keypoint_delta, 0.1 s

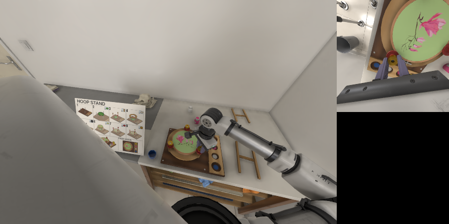R 168 536 301, 1 100 -1, -39 1 92, 24. Base. Camera 642, 0 68 73, 100 0 0

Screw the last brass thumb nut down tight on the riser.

R500500500483500523521500481 B500500500
